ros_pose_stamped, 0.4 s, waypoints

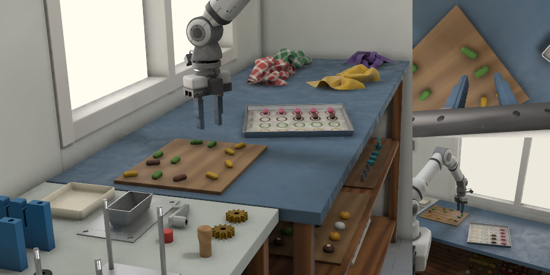R 616 -292 71, 0 -1 -100, -84 -55 1, 41. Base. Camera 609 1238 490, 1 -96 -29, -100 0 -5
pose: {position: {x: 0.6160, y: -0.2919, z: 0.0711}, orientation: {x: 0.880, y: -0.475, z: 0.000, w: 0.003}}
gripper: {position: 0.0408}
base: {forward: 0.0000, left: 0.0000, turn_left: 0.000}

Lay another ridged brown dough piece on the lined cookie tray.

pose: {position: {x: 0.7380, y: -0.1760, z: 0.0601}, orientation: {x: 0.752, y: -0.659, z: -0.002, w: 0.002}}
